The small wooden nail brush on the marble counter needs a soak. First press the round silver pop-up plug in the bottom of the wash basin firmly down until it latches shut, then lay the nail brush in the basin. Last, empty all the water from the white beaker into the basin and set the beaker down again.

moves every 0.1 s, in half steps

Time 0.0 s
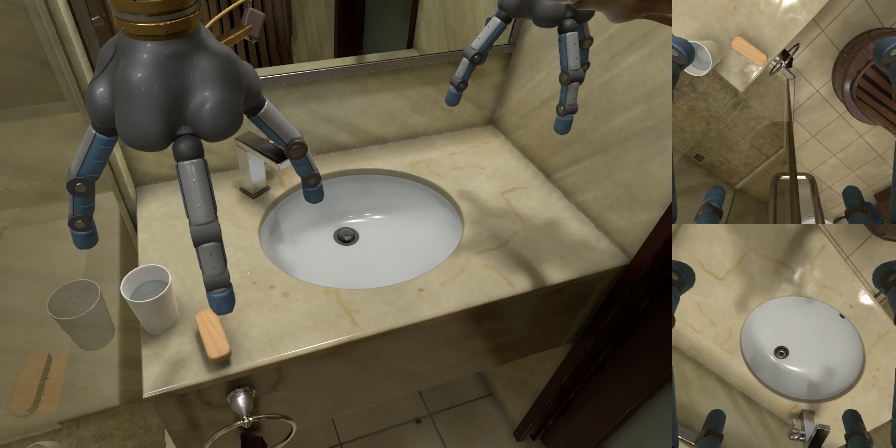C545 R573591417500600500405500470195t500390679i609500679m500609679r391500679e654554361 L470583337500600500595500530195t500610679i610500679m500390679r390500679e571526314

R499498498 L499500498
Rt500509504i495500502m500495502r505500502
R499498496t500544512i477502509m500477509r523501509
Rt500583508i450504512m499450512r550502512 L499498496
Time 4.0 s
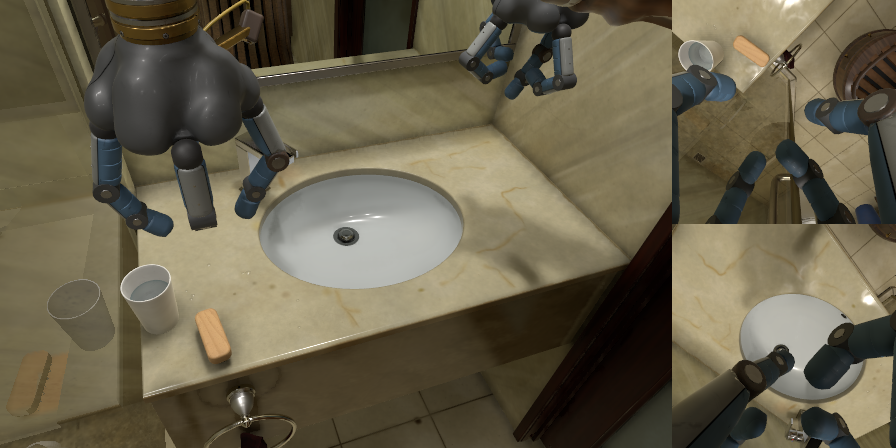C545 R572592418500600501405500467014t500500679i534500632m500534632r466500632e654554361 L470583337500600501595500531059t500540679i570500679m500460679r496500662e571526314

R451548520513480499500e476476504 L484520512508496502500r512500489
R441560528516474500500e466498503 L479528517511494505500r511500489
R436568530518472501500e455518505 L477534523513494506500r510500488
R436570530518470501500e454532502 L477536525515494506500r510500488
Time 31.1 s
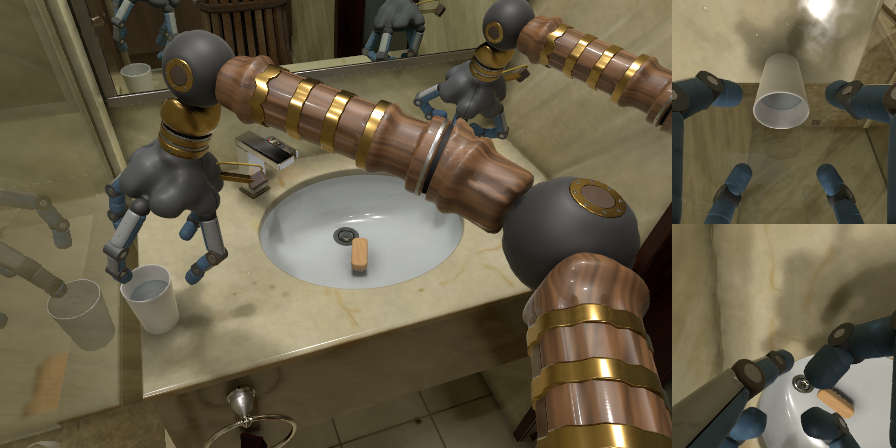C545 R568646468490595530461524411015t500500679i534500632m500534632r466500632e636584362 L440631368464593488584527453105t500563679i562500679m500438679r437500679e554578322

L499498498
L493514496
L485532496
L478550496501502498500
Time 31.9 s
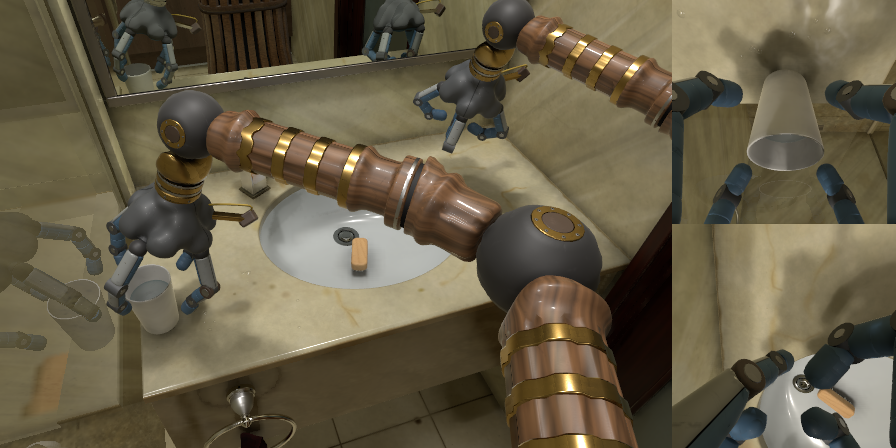C545 R568646468490595530461524411015t500500679i534500632m500534632r466500632e636585362 L435650367464593489584526452105t500563679i562500679m500438679r437500679e550587323

L501540496
L499522498
L499508498
hold
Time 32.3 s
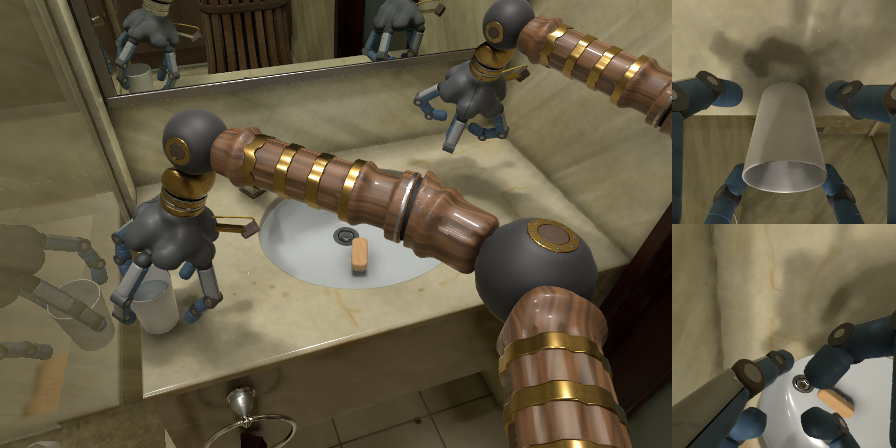C545 R568646468490595530461524411015t500500679i534500632m500534632r466500632e636585362 L435654367464593489584527452105t500563679i562500679m500438679r437500679e551591322

hold
L499498498t500498500i498500500m500501500r502500500
L497498497t500493500i493500500m500507500r507500500
L495500497t500488500i488500500m500512500r512500500
L493500496t500488500i488500500m500512500r512500500
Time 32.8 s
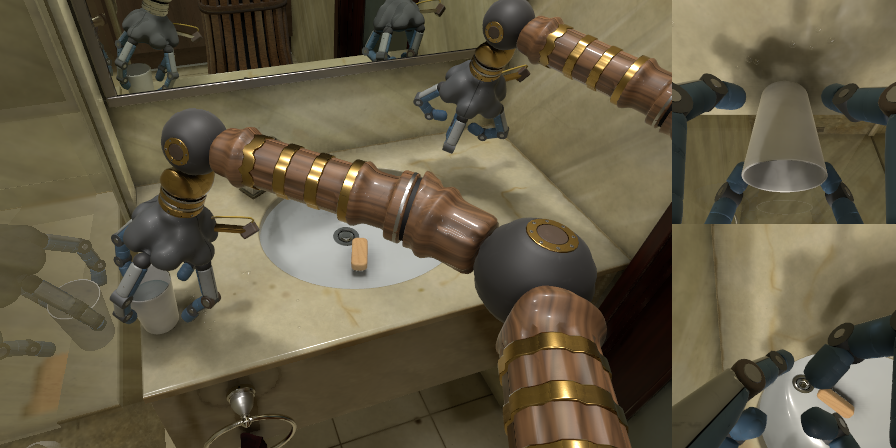C545 R568646468490595530461524411015t500500679i534500632m500534632r466500632e636585362 L434654367464593489584527452093t500556679i557500679m500443679r442500679e550591322

Lt500488500i488500500m500512500r512500500
L495500495t500488500i488500500m500512500r512500500
L495500495t500488500i488500500m500503500r499500500
L495500497t500488500i488500500m500497500r497500500
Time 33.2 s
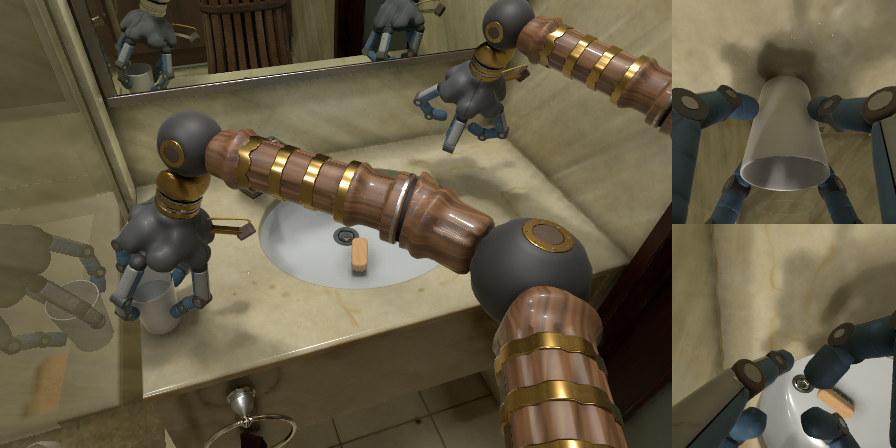C545 R568646468490595530461524411015t500500679i534500632m500534632r466500632e636585362 L433654366464593489584527452068t500542679i542500679m500454679r453500679e549591323

L497500497t500500499i488500500
L495500497t500498499i498500499m500503499r503500499
Lt500496498i496501497m500510498r509500498
Lt500491497i492501495m500515496r515500496
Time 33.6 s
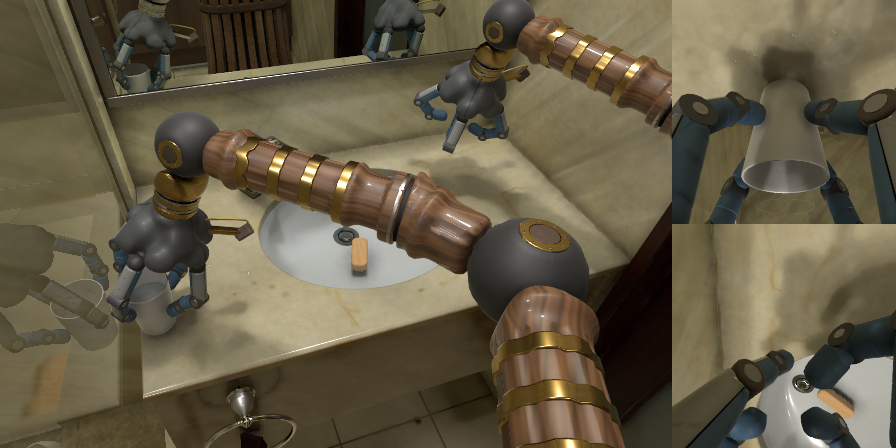C545 R568646468490595530461524411015t500500679i534500632m500534632r466500632e636585362 L432655366464593489584527452066t500538679i536500679m500452679r450500679e549591323

Lt500490496i488500494m500516495r517499495
Li489500495
Lm498514496
Lr515500496
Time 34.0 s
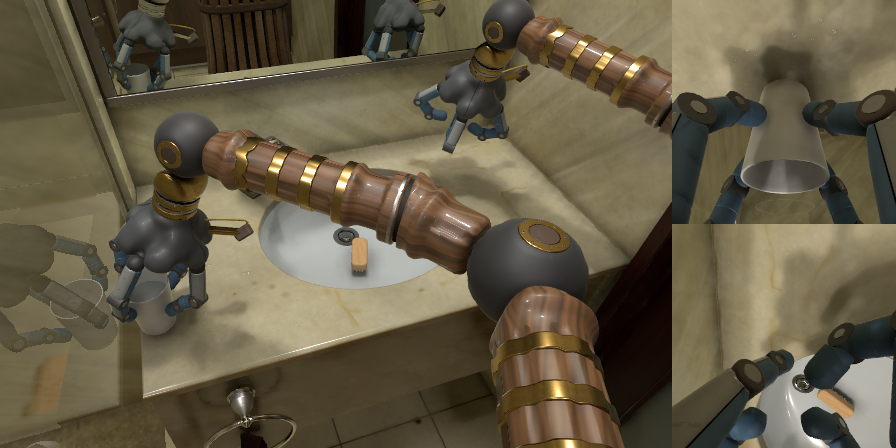C545 R568646468490595530461524411015t500500679i534500632m500534632r466500632e636585362 L432655366464593489584527452063t500537678i536500678m501454678r451500679e549591323

Li490499496
hold
L501494498
L510476501
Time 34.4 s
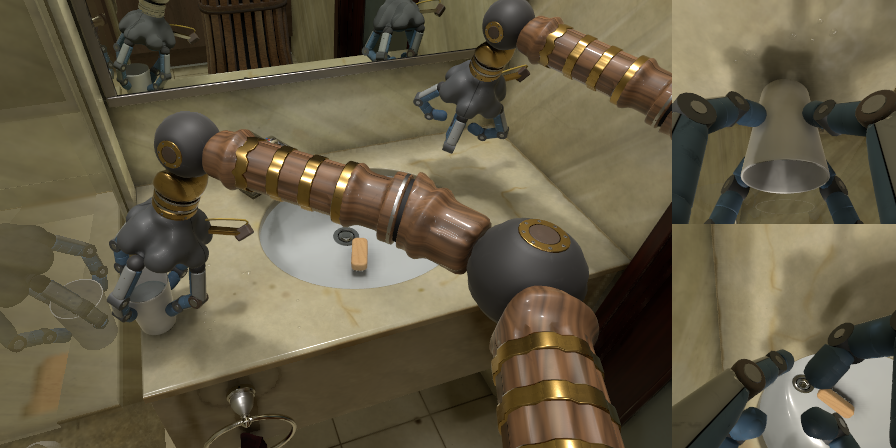C545 R568646468490595530461524411015t500500679i534500632m500534632r466500632e636585362 L432655366464593489584527452063t500537678i536500678m501454678r451501679e549591323

L523458508
L547458527501496498500e511480499
L571468544503490497500e515482498
L583480555503488497500e518486496
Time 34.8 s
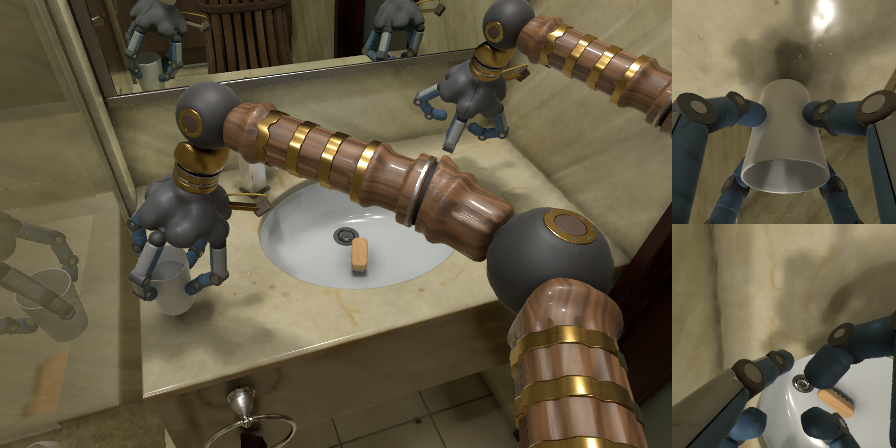C545 R568646468490595530461524411015t500500679i534500632m500534632r466500632e636585362 L442647372466593489586526456063t500537678i536500678m501454678r451501679e554587322

L586492558503490495500e511492499
L584496558503490495500e504494501
L584494558503488495500e499492502
L586494558504488493500e496494501
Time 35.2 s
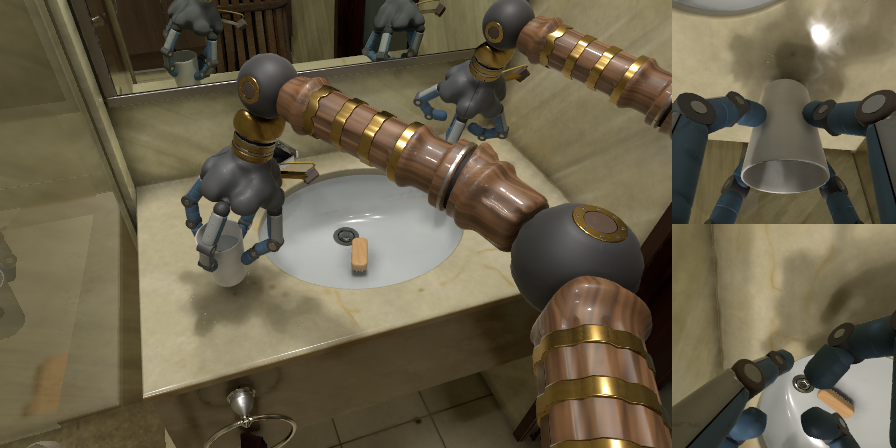C545 R568646468490595530461524411015t500500679i534500632m500534632r466500632e636586362 L462646386470595488590524464063t500537678i536500678m501454678r451501679e558584321

L584496558504490493500e491494502
L583498555505490491500e487488503
L584502556507490489500e481486507
L582504557509492488500
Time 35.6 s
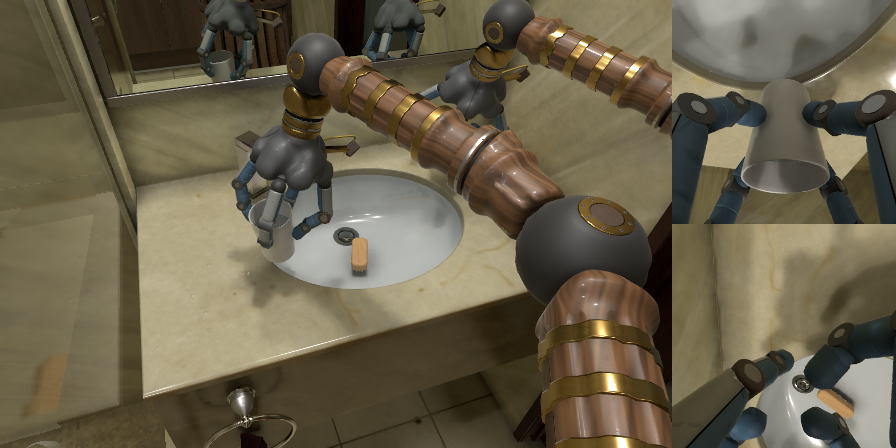C545 R568646468490595530461524411015t500500679i534500632m500534632r466500632e636586362 L482646400476597489594520472063t500537678i536500678m501454678r451501679e558582321

L582504557510492484500
L583508555511494482500
L583510555511494482500e467490508
L583510553511494482500e464488509
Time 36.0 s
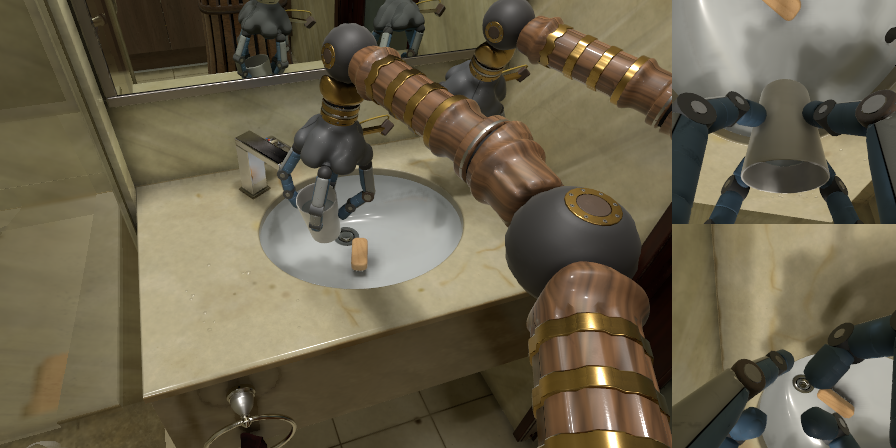C545 R568646468490595530461524411015t500500679i534500632m500534632r466500632e636585362 L501649413488599494597511479063t500537678i536500678m501454678r451501679e555580322

L583510555513494481500i491499497m498515496
L583510555514494479500
L579510552514494479500
L563510542516494477500
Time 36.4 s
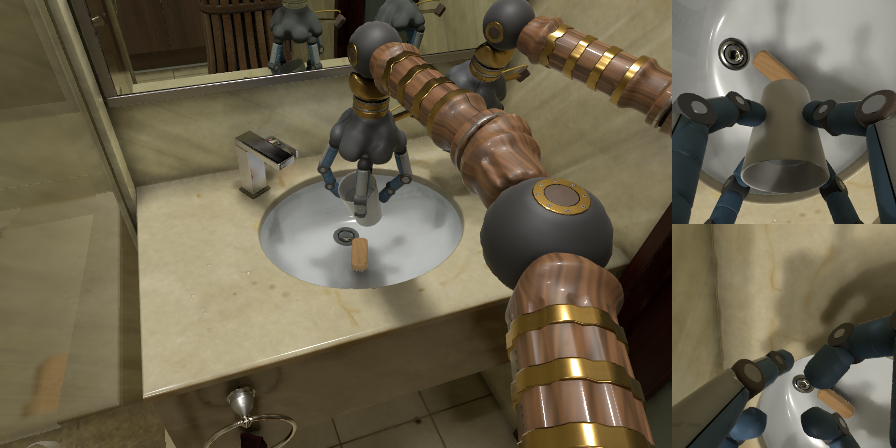C545 R568646468490595530461524411015t500500679i534500632m500534632r466500632e636585362 L520651426502600502599499485063t500537678i536500678m501454679r451501679e549579323

L544510528517496476500
L525506513518498478500e500496500
Re482502499 L509504505518498478500
L502504499516500479500e507498496
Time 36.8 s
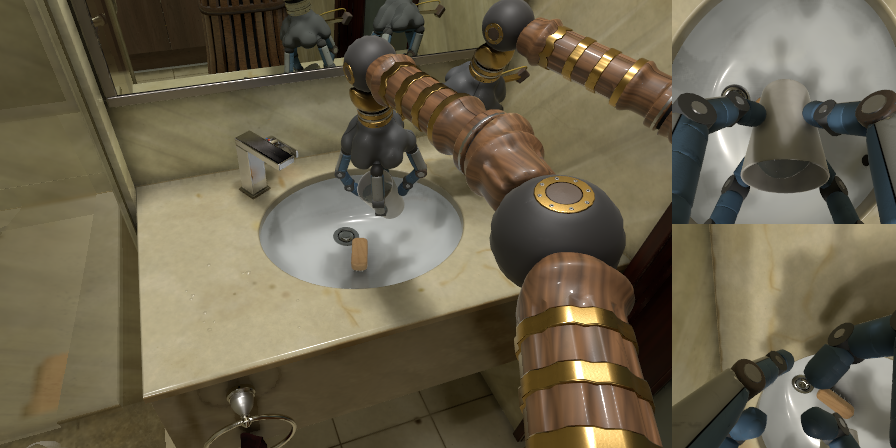C545 R568646468490595529461524411015t500500679i534500632m500534632r466500632e636586362 L528654431519597514598483486063t500537678i536500678m501454679r451501679e552577322

L493502494515500481500
L494510492516500479500
L495502497516500479500
L493502494515500481500
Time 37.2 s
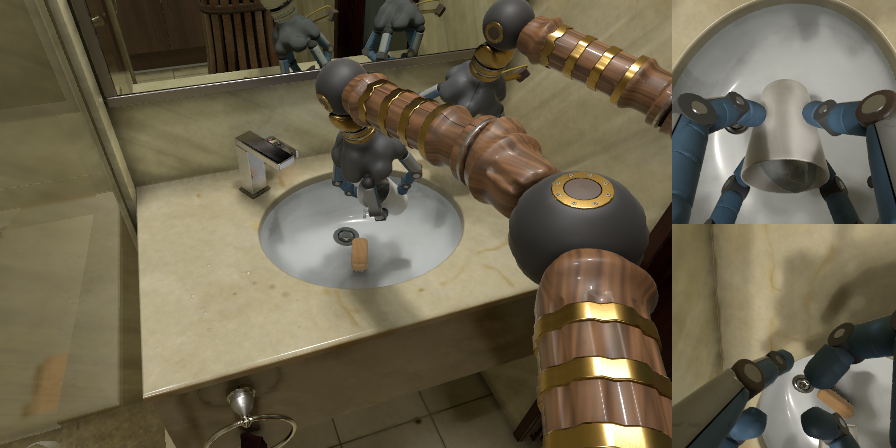C545 R568646468490595530461524411015t500500679i534500632m500534632r466500632e636585362 L528655432533591526594471483063t500537678i536500678m501454679r451501679e555576322

L494502492515500481500
L494502492515500481500
L494502492513500481500e475500508
L492502492514500479500e471498507
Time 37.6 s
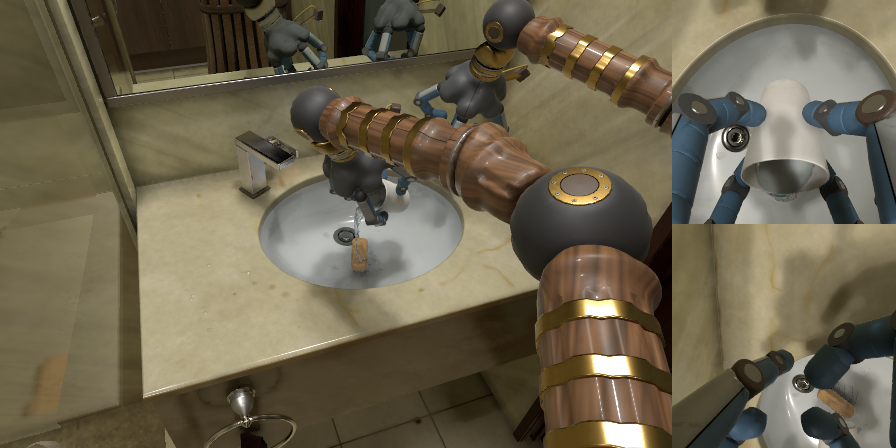C545 R568646468490595530461524411015t500500679i534500632m500534632r466500632e636585362 L528656431546582536589459479063t500537678i536500678m501454679r451501679e554574322

L492500492516500479500
L492500492515500481500
L492498492515500481500
L492498492514500479500
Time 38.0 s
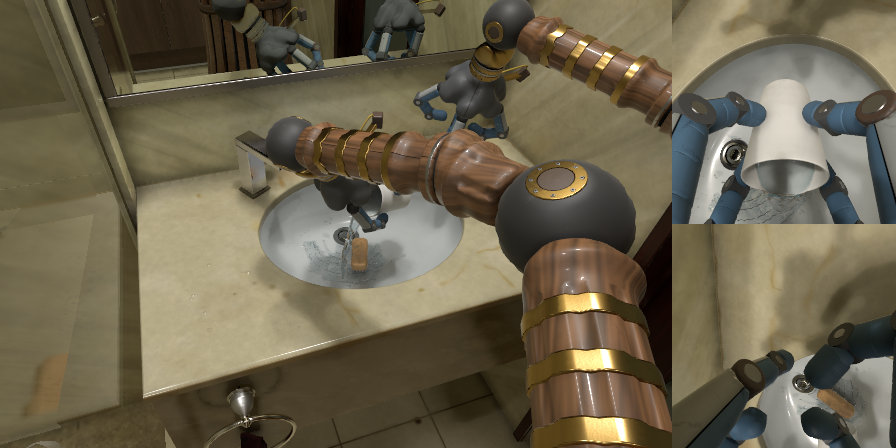C545 R568646468490595530461524411015t500500679i534500632m500534632r466500632e636585362 L526656430557569545582449474063t500537678i536500678m501454679r451501679e551574322

L492496492514500479500
L492496492515500481500
L490496491515500481500i492500497m497515495r516499495
L490496491516500479500e456512509
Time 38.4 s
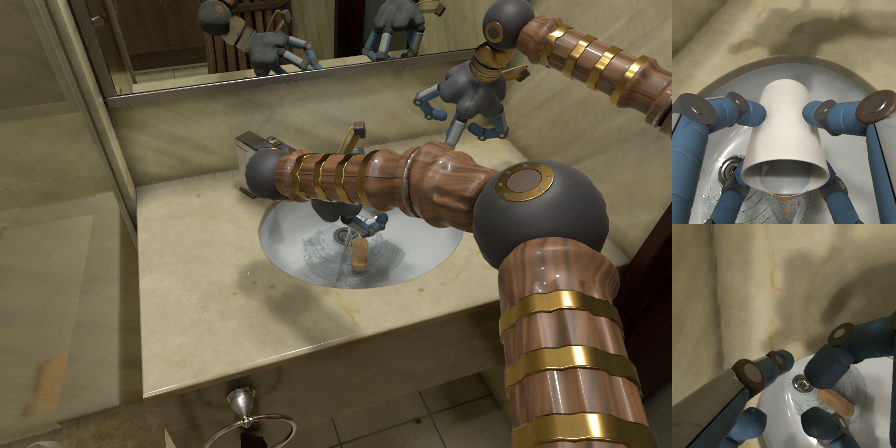C545 R568646468490595530461524411015t500500679i534500632m500534632r466500632e636585362 L525655429565556551575442468063t500537678i536500678m501454679r451501679e546575324

L492496492516502479500
L490496491513502481500
L490496489513500481500
L492496490516500479500
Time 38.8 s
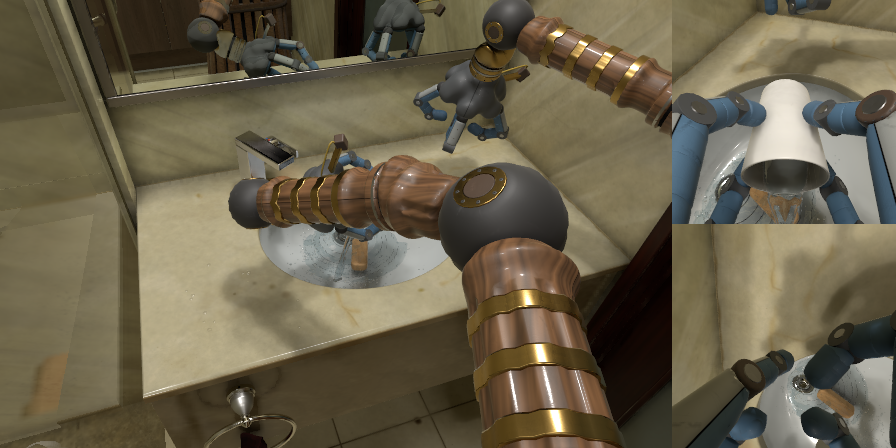C545 R568646468490595530461524411015t500500679i534500632m500534632r466500632e636585362 L523654428573537557564434460063t500537678i536500678m500454679r451501679e539577325

L490496491516500479500
L490496491515500481500
L490496491515500481500
L492498492513500483500
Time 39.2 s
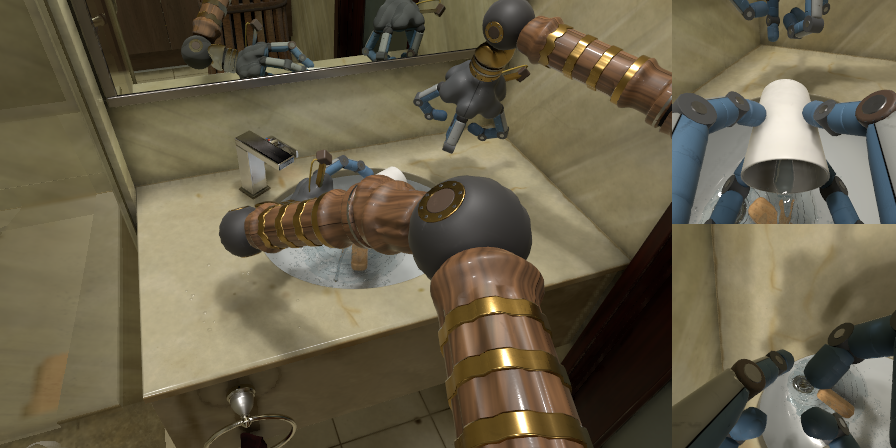C545 R568646468490595530461524411015t500500679i534500632m500534632r466500632e636585362 L522653427577519560554431452063t500537678i536500678m500454679r451501679e532581326

L492498492510500484500
hold
L499498496503500497500
hold
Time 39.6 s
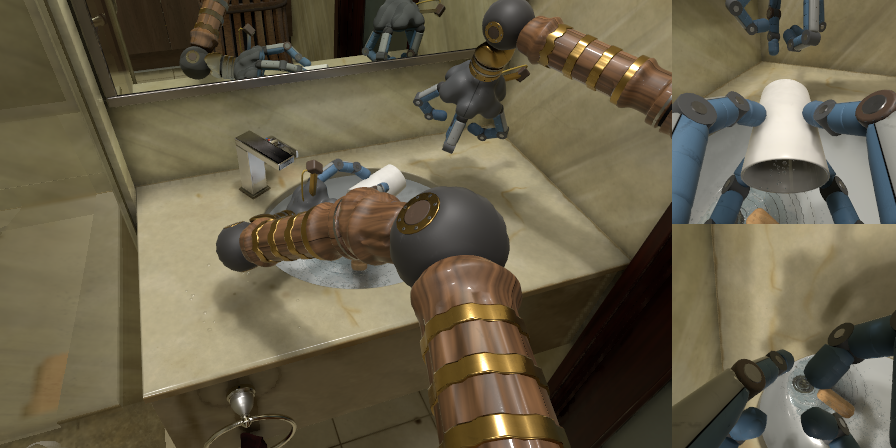C545 R568646468490595530461524411015t500500679i534500632m500534632r466500632e636585362 L521653426578510561549430449063t500537678i536500678m500454679r451501679e529584326

L499498498
hold
hold
hold
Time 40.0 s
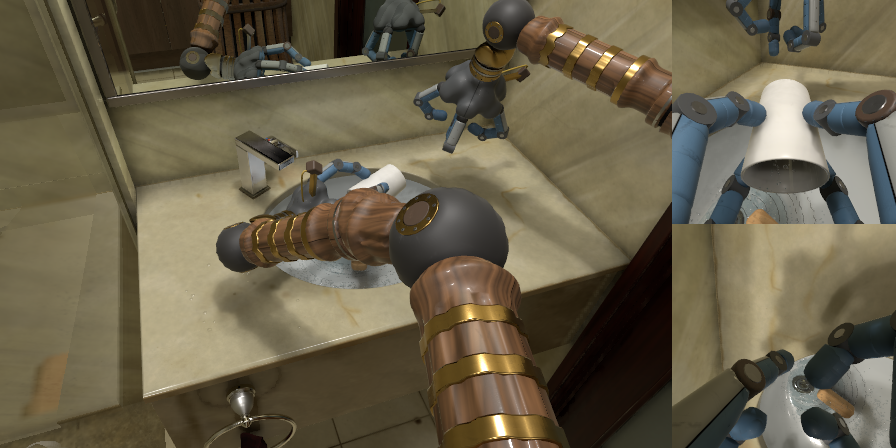C545 R568646468490595530461524411015t500500679i534500632m500534632r466500632e636585362 L521653426579510561549430449063t500537678i536500678m500454679r451501679e529584326

hold
hold
hold
hold
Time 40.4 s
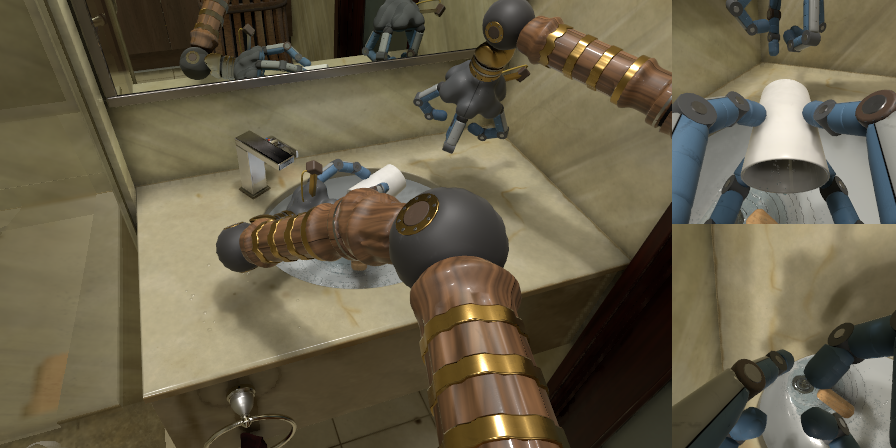C545 R568646468490595530461524411015t500500679i534500632m500534632r466500632e636585362 L521653426579510561549430449063t500537678i536500678m500454679r451501679e529584326

L502496499496500507500
Re482502499 L506492502490500514500e510484501
L509490505484502521500
L511490507481502526500
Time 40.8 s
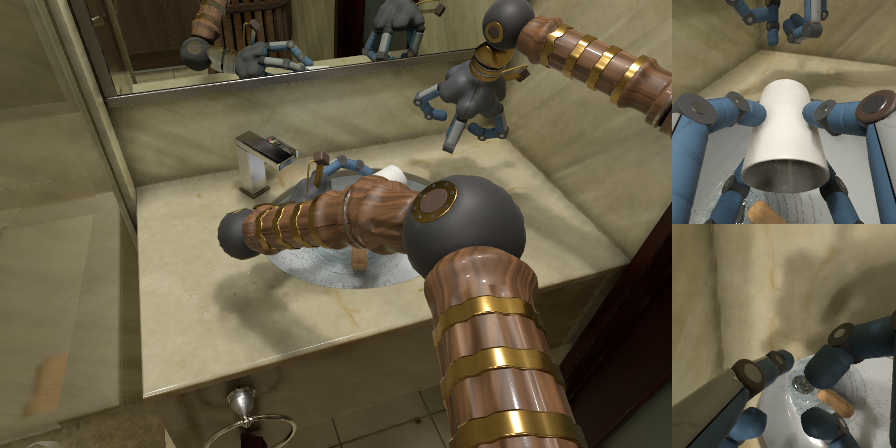C545 R568646468490595530461524411015t500500679i534500632m500534632r466500632e636585362 L522652427577522559555431453063t500537678i536500678m500454679r451501679e533579326

L511492507478500529500
L511492507478500529500
L511494507478500529500
L509498505478500529500e528490495
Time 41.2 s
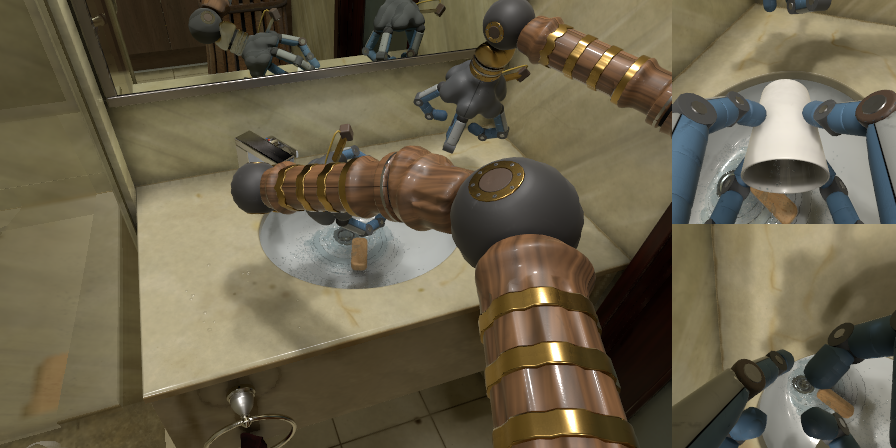C545 R568646468490595530461524411015t500500679i534500632m500534632r466500632e636585362 L524652429570548553570438464063t500537678i536500678m500454679r451501679e543574324

L509498505480500528500e527490493
L507498504480500528500
L499498498480500530500
L490496491480500530500t501491496m498516494
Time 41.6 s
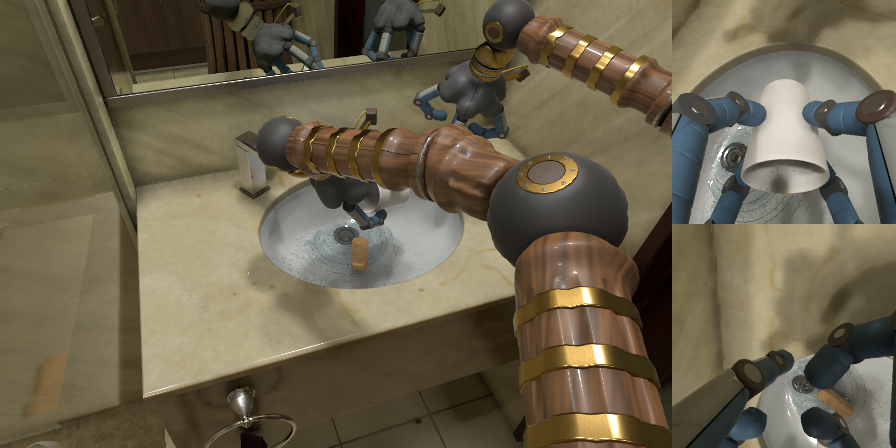C545 R568646468490595530461524411015t500500679i534500632m500534632r466500632e636585362 L525653429557570543582450473063t500537678i536500678m500454679r451501679e550572323

L477492484480502530500
L467490477480502530500
L456488470480502530500e495504503
L452486464482504530500e495502503
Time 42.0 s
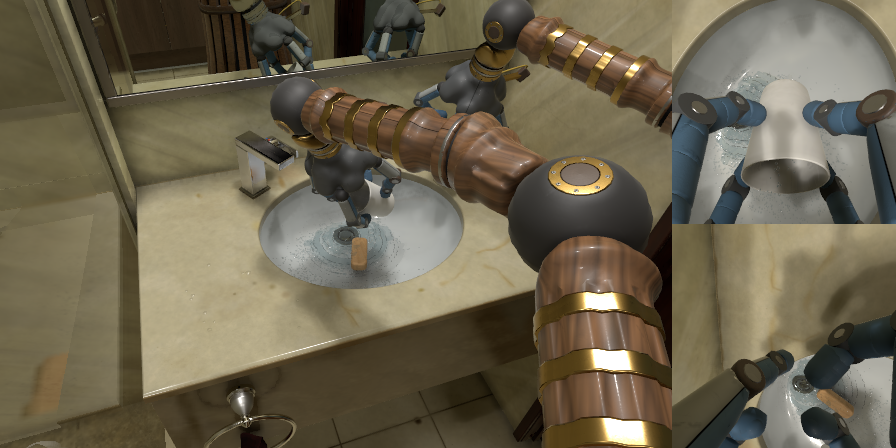C545 R568646468490595530461524411015t500500679i534500632m500534632r466500632e636585362 L517652425539587530592466479063t500537678i536500678m501454678r452501679e554572322

L446484461482506530500
L445486458480504530500
L442486460480504530500
L442488460480504530500
